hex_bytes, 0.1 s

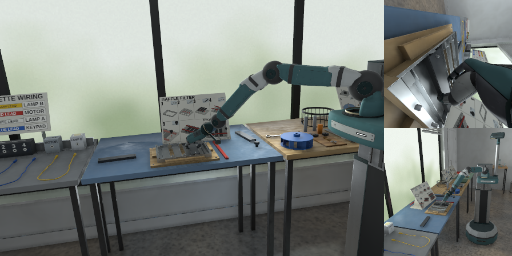R -26 533 1489, -12 77 63, -99 -3 -15, 22, tips 14 20 124, 15 70 126, 7 45 63. Base. Camera 573, -2 27 96, 100 6 0

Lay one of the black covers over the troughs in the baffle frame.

7FB7F87FA800800800ED78007A98127F5852814800800800800800800
